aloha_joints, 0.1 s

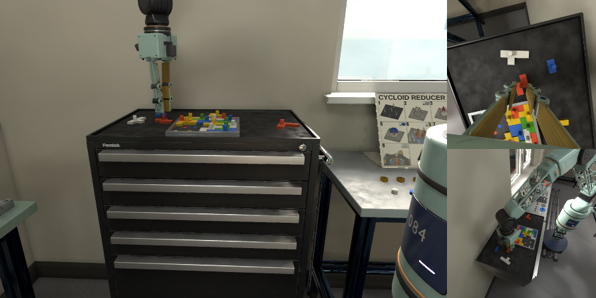R joints 41 50 80 0 50 -20, 724 -596 60, 0 0 -100, -36 -93 0, 29. Torso joints 217. Base. Camera 454 425 232, 5 -95 -31, -100 -5 0
[0.709, 0.876, 1.394, 0.000, 0.877, -0.343, 0.17, 0.217, 0.000, 0.000, 0.000]

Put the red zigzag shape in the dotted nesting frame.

[0.710, 0.881, 1.399, 0.001, 0.863, -0.347, 0.17, 0.217, 0.000, 0.000, 0.000]
